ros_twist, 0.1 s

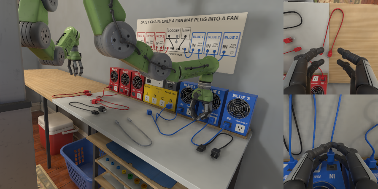R 584 -349 52, -1 0 -100, 0 100 0, 0, tips 18 -3 146, 18 6 148, -18 15 146, -18 -16 145. L 370 454 156, 9 1 -100, 0 100 1, 34, tips 18 25 147, 18 -25 147, -18 -25 147, -18 25 147. Base. Camera -188 -612 344, 74 62 -26, 65 -75 9

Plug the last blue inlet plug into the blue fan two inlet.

right_twist: {linear: {x: 0.000, y: 0.000, z: 0.000}, angular: {x: 0.00, y: 0.00, z: 0.00}}
right_gripper: {position: 0.000}
right_thumb: {thumb_x: 0.000, thumb_y: 0.000, thumb_z: 0.000}
right_index: {index_x: 0.000, index_y: 0.000, index_z: 0.000}
right_middle: {middle_x: 0.000, middle_y: 0.000, middle_z: 0.000}
right_ring: {ring_x: 0.000, ring_y: 0.000, ring_z: 0.000}
left_twist: {linear: {x: 0.000, y: 0.000, z: 0.000}, angular: {x: 0.00, y: 0.00, z: 0.00}}
left_gripper: {position: 0.034}
left_thumb: {thumb_x: 0.000, thumb_y: 0.000, thumb_z: 0.000}
left_index: {index_x: 0.000, index_y: 0.000, index_z: 0.000}
left_middle: {middle_x: 0.000, middle_y: 0.000, middle_z: 0.000}
left_ring: {ring_x: 0.000, ring_y: 0.000, ring_z: 0.000}
cmd_vel: {linear: {x: 0.000, y: 0.000}, angular: {z: 0.00}}
